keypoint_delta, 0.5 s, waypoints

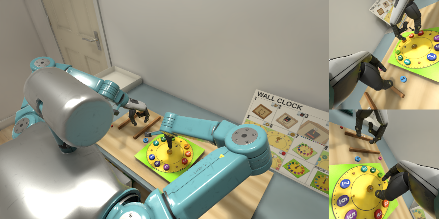R -3 684 633, 0 100 0, 9 0 100, 21, tips 15 22 124, 15 72 125, 6 44 74. L -141 666 745, 0 100 0, -93 0 -37, 19, tips 15 -23 125, 16 -71 125, 6 -43 74. Base. Camera 801, -3 62 78, 100 4 0

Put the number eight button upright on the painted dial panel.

R376537604500499503499499495t500500500i500500500m500499500 L406488578493499505505499498t500500500i500500500m500500500
